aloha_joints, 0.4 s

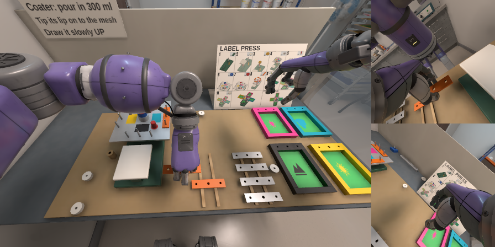R joints 68 65 -12 120 71 -91 20, 480 -302 228, 0 0 -100, 97 25 0, 39, tips 15 20 124, 24 74 125, 6 73 125, -10 40 66. L joints 118 20 -98 108 124 -85 -96, 310 3 105, 0 -1 -100, 100 0 0, 21, tips 15 -30 124, 24 -65 125, 6 -66 125, -10 -43 56. Torso joints 387. Base. Head -3 50. Camera 177 -3 462, 65 -3 -76, -4 -100 0
[2.066, 0.352, -1.703, 1.885, 2.156, -1.486, -1.679, 0.22, 0.015, -0.030, 0.124, 0.024, -0.065, 0.125, 0.006, -0.066, 0.125, -0.010, -0.043, 0.056, 1.195, 1.128, -0.202, 2.092, 1.248, -1.591, 0.356, 0.41, 0.015, 0.020, 0.124, 0.024, 0.074, 0.125, 0.006, 0.073, 0.125, -0.010, 0.040, 0.066, 0.387, 0.000, 0.000, 0.000, -0.044, 0.868]

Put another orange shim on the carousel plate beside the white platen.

[2.138, 0.526, -1.667, 1.784, 2.212, -1.696, -1.874, 0.06, 0.017, -0.048, 0.118, 0.022, -0.056, 0.122, 0.006, -0.056, 0.121, -0.010, -0.043, 0.056, 1.201, 1.127, -0.204, 2.091, 1.249, -1.595, 0.357, 0.41, 0.015, 0.019, 0.124, 0.024, 0.073, 0.125, 0.006, 0.074, 0.125, -0.010, 0.040, 0.067, 0.386, 0.000, 0.000, 0.000, -0.045, 0.868]
